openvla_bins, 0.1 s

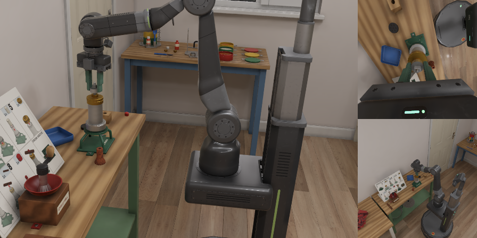R -299 -112 1527, -5 92 39, 93 19 -32, 31. Base. Camera 737, 5 -92 -39

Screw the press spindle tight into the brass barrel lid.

128 128 128 126 170 146 49 128 128 128
